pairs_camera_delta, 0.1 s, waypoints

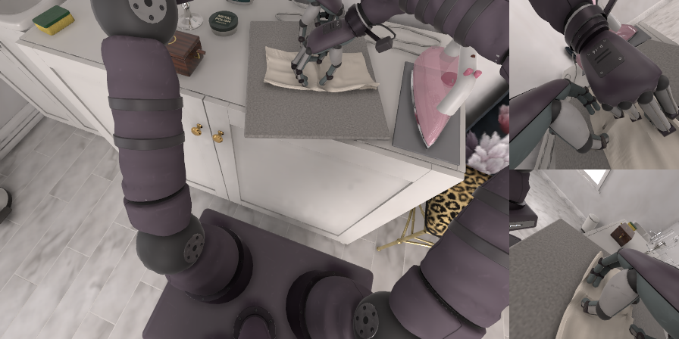R 156 -234 644, -3 45 89, -100 -8 1, 29, tips 15 20 140, 23 64 140, 6 64 140, -9 33 70, -23 31 62. L 164 -334 659, 1 46 89, -100 -5 4, 46, tips 15 -11 140, 23 -72 141, 6 -72 141, -9 -32 70, -23 -32 63. Camera 1357, 0 -46 -89

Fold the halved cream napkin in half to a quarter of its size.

R: position x=+0 y=+0 z=+0 rotation rx=-0.2 ry=+0.2 rz=-0.2 grip=+7 thumb thumb_x=-1 thumb_y=-6 thumb_z=+0 index index_x=+0 index_y=+5 index_z=+0 middle middle_x=+0 middle_y=+4 middle_z=+0 ring ring_x=+0 ring_y=+0 ring_z=+0 little little_x=+0 little_y=+0 little_z=+0 | L: position x=+0 y=-1 z=+1 grip=-1 thumb thumb_x=+0 thumb_y=+0 thumb_z=+0 index index_x=+1 index_y=+0 index_z=+0 middle middle_x=+0 middle_y=+0 middle_z=+0 ring ring_x=+0 ring_y=+0 ring_z=+0 little little_x=+0 little_y=+0 little_z=+0
